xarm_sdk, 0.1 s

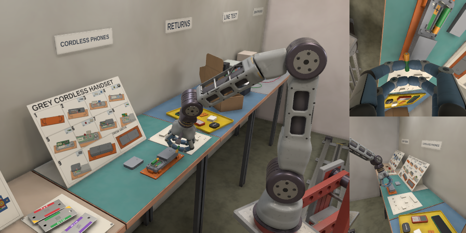R 541 -355 870, -6 -41 -91, 72 -65 25, 5, tips 18 -11 131, 18 9 131, -18 7 130, -18 -6 130. Base. Camera 1078 524 1467, -46 -79 -41, -87 50 2
arm.set_servo_cartesian([540.5, -355.2, 870.1, 164.8, 19.4, 42.6])
arm.set_gripper_position(30)
arm.move_thumb(18.4, -11.3, 130.6)
arm.move_index(18.4, 9.2, 130.7)
arm.move_middle(-18.4, 6.6, 129.6)
arm.move_ring(-18.4, -6.1, 129.8)
base.move(0.0, 0.0, 0.0)

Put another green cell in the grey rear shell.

arm.set_servo_cartesian([579.5, -349.8, 874.0, 163.0, 19.1, 32.5])
arm.set_gripper_position(0)
arm.move_thumb(18.4, -7.7, 128.6)
arm.move_index(18.4, 5.8, 128.6)
arm.move_middle(-18.4, 4.5, 128.5)
arm.move_ring(-18.4, -3.4, 128.4)
